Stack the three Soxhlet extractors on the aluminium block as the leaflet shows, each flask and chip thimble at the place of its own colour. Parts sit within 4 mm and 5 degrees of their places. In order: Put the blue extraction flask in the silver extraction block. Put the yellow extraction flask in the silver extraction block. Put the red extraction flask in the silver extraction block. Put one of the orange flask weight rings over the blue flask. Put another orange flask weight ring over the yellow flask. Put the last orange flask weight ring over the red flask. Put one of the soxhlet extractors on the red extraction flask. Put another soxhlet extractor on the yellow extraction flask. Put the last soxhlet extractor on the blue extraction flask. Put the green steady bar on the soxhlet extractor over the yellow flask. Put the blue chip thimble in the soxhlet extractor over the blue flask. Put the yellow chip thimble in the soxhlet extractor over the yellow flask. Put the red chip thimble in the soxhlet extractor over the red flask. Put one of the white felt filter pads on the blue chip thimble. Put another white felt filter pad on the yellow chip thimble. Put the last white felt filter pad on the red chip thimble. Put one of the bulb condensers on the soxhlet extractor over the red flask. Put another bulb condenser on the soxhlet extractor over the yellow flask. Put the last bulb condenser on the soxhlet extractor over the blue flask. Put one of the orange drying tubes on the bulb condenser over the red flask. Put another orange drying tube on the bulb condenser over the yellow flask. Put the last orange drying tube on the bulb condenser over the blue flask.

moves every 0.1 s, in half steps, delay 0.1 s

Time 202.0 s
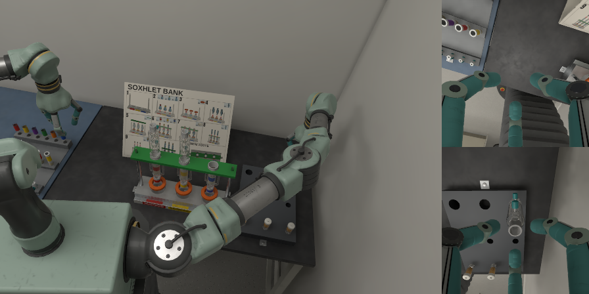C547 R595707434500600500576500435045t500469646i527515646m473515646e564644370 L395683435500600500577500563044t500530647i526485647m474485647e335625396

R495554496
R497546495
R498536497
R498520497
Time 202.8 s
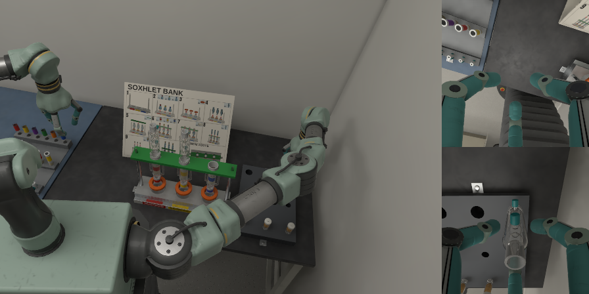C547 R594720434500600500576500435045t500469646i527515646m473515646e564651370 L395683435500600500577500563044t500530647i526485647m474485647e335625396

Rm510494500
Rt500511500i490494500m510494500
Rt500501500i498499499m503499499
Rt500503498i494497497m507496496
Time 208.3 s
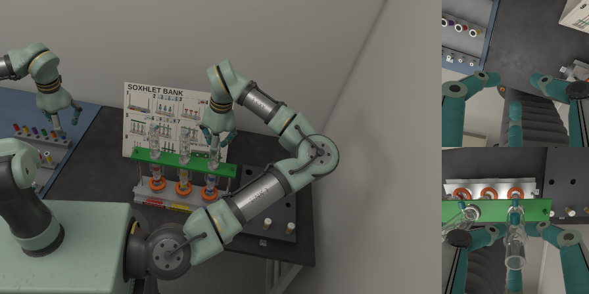C547 R514669409500600500575500434027t500479646i519511646m481510646e564626362 L395683435500600500577500563044t500530647i526485647m474485647e335625396

Rt500503499i497498499m503498499
Rt500501500i499500500m501500500
Rt500498500i501501500m499501500
Rt500497500i502501500m498501500
Ri502501500m498501500
hold
Rt500499500m498501500
hold
R498486497t500494500i505503500m495503500
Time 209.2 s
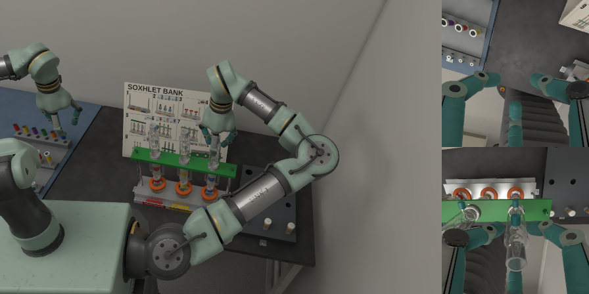C547 R514669409500600500575500434034t500475646i522512647m478512647e564626362 L395683435500600500577500563044t500530647i526485647m474485647e335625396

R499468498
R499446498
R498430497
R500426496t500502499i497499499m503498499
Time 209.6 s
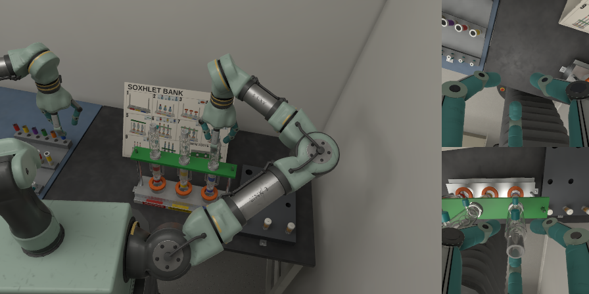C547 R515664409500600500575500434045t500469647i526515647m474515647e563624362 L395683435500600500577500563044t500530647i526485647m474485647e335625396

R502432492t500506499i493496498m508496498
R513448480t500501500i499499500m502499500
R528462462502498499500t500503500i496498499m504498499
R547482440502496499500t500500501i500500501m499501501
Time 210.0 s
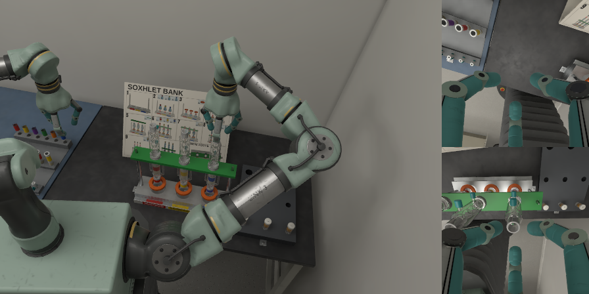C547 R516653407500600500575500434037t500473646i523513646m478513646e562617360 L395683435500600500577500563044t500530647i526485647m474485647e335625396

R564504421500494500500t500502499i497499499m503498499
R571532409500492500500t500499501i502501501m499501501
R571556409500492500500t500500501i501501501
R564578418500492500500t500500501m498501501
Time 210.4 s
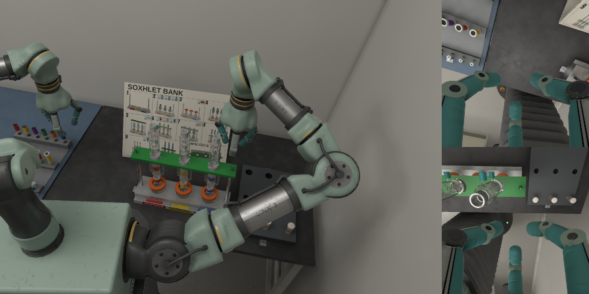C547 R527655394500600501577500437035t500473646i522513646m479512646e569621347 L395683435500600500577500563044t500530647i526485647m474485647e335625396

R555598433499492498500
R547612450499492498500
R538624467499492498500
R533628482500492500500
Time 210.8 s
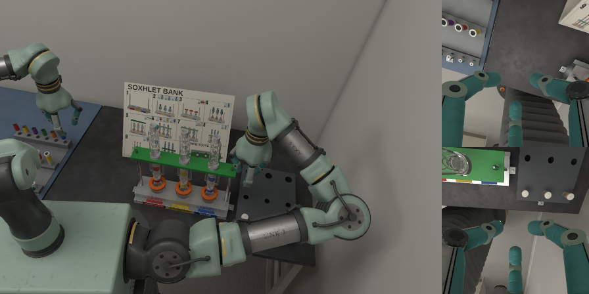C547 R537673383500600501580500441036t500474647i523514647m478513647e577638333 L395683435500600500577500563044t500530647i526485647m474485647e335625396

R526632493500490500500
R523632502500490500500
R519632507500492500500
R516630511500492500500
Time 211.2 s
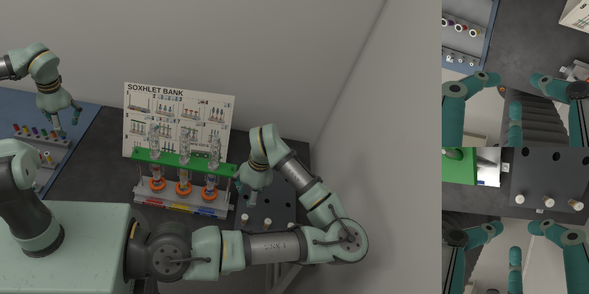C547 R542696382500600500584500445036t500474647i523514647m478513647e579652325 L395683435500600500577500563044t500530647i526485647m474485647e335625396

R513624513502492499500
R509608511502494499500
R504584507
R502554503
